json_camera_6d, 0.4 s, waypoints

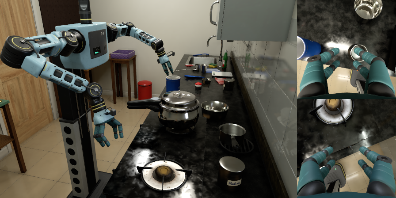R -156 173 958, 35 93 10, -61 31 -73, 61, tips 19 -39 131, 19 38 131, -19 38 131, -19 -38 131. L 157 -199 1651, 43 85 31, -9 38 -92, 33, tips 19 25 131, 19 -24 131, -19 -25 131, -19 25 131. Base. Camera 735, -1 -92 -38
{"right": {"position": [-0.156, 0.173, 0.958], "rotation": [0.709, -0.200, -0.677, -0.610, 0.308, -0.730], "gripper": 0.061, "thumb": [0.019, -0.039, 0.131], "index": [0.019, 0.038, 0.131], "middle": [-0.019, 0.038, 0.131], "ring": [-0.019, -0.038, 0.131]}, "left": {"position": [0.157, -0.199, 1.651], "rotation": [0.896, -0.370, -0.245, -0.094, 0.381, -0.920], "gripper": 0.033, "thumb": [0.019, 0.025, 0.131], "index": [0.019, -0.024, 0.131], "middle": [-0.019, -0.025, 0.131], "ring": [-0.019, 0.025, 0.131]}, "base": [0.000, 0.000, 0.000]}

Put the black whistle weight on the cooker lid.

{"right": {"position": [-0.156, 0.172, 0.958], "rotation": [0.709, -0.201, -0.676, -0.608, 0.311, -0.731], "gripper": 0.061, "thumb": [0.019, -0.040, 0.131], "index": [0.019, 0.038, 0.131], "middle": [-0.019, 0.038, 0.130], "ring": [-0.019, -0.039, 0.131]}, "left": {"position": [0.157, -0.199, 1.651], "rotation": [0.896, -0.369, -0.247, -0.096, 0.382, -0.919], "gripper": 0.034, "thumb": [0.019, 0.025, 0.132], "index": [0.019, -0.025, 0.131], "middle": [-0.019, -0.025, 0.131], "ring": [-0.019, 0.025, 0.131]}, "base": [-0.028, 0.068, -0.058]}
